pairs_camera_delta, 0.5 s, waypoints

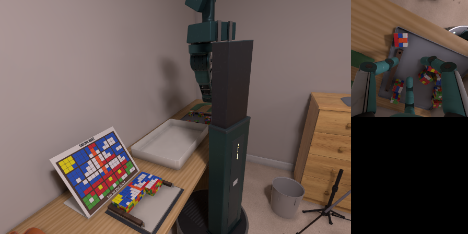R 399 -97 1601, 10 91 40, -59 38 -71, 56, tips 0 -36 152, 32 18 153, -31 18 152. Base. Camera 1443, -7 -92 -38

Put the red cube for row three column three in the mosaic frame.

position x=+63 y=+33 z=+40 rotation rx=+5.2 ry=+0.6 rz=-3.5 thumb thumb_x=+0 thumb_y=+0 thumb_z=+0 index index_x=+0 index_y=+0 index_z=+0 middle middle_x=+1 middle_y=-1 middle_z=+0 | base forward=+0 left=+0 turn_left=+0.0
